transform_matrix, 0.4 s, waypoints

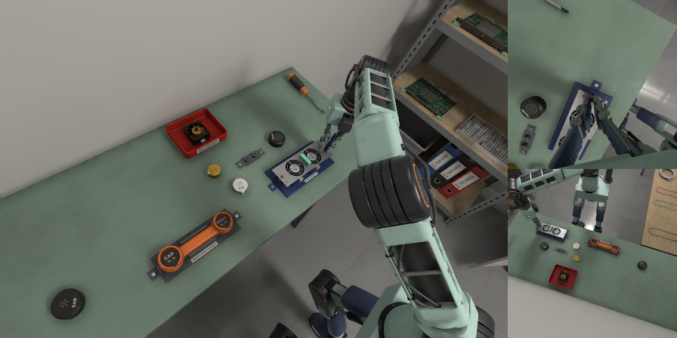R 487 -269 55, 0 1 -100, -84 -54 0, 8. Base. Camera 366 335 722, 27 -47 -84, -71 -68 15
matrix: 0.537 -0.844 -0.001 0.487 -0.844 -0.537 0.007 -0.269 -0.006 -0.002 -1.000 0.055; gripper: 0.008
base: 0.000 0.000 0.000

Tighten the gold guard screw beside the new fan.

matrix: 0.840 -0.543 0.005 0.486 -0.543 -0.840 0.004 -0.271 0.002 -0.006 -1.000 0.055; gripper: 0.023
base: 0.000 0.001 0.000
